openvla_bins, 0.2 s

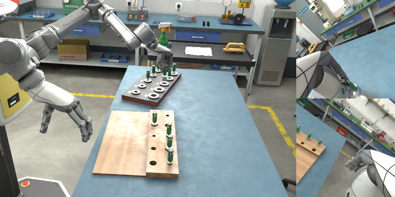R -222 85 762, -4 89 46, 99 10 -12, 104, tips 9 -10 133, 25 112 135, 7 113 135, -11 113 131. L 86 -150 1462, 1 88 48, -89 22 -40, 3, tips 16 -37 134, 17 -65 135, 7 -48 68, -11 -47 60. Base. Camera 694, 3 -89 -46

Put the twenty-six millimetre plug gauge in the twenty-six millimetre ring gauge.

128 128 128 128 128 128 255 128 128 128 128 128 128 128 128 128 128 128 128 132 120 165 128 129 128 0 128 128 128 128 128 128 128 128 128 128 128 128 128 128 128
